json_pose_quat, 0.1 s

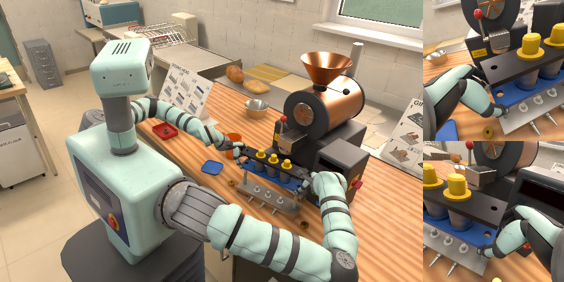R 507 -256 146, -7 54 -84, 99 12 0, 32, tips 14 9 104, 14 69 106, 6 38 53. L 478 -25 147, 7 -54 -84, -99 -12 0, 31, tips 12 -10 104, 12 -70 105, 5 -37 53. Base. Camera -247 -559 870, 58 58 -57, 70 -71 -1
{"right": {"position": [0.507, -0.256, 0.146], "rotation": [0.213, -0.637, -0.717, -0.187], "gripper": 0.032, "thumb": [0.014, 0.009, 0.104], "index": [0.014, 0.069, 0.106], "middle": [0.006, 0.038, 0.053]}, "left": {"position": [0.478, -0.025, 0.147], "rotation": [0.188, 0.719, -0.634, 0.213], "gripper": 0.031, "thumb": [0.012, -0.010, 0.104], "index": [0.012, -0.070, 0.105], "middle": [0.005, -0.037, 0.053]}, "base": [0.000, 0.000, 0.000]}

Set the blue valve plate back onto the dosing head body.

{"right": {"position": [0.504, -0.255, 0.146], "rotation": [0.209, -0.637, -0.718, -0.186], "gripper": 0.016, "thumb": [0.017, 0.041, 0.096], "index": [0.016, 0.039, 0.098]}, "left": {"position": [0.476, -0.025, 0.146], "rotation": [0.190, 0.715, -0.637, 0.215], "gripper": 0.016, "thumb": [0.015, -0.041, 0.096], "index": [0.016, -0.039, 0.097], "middle": [0.005, -0.038, 0.053]}}
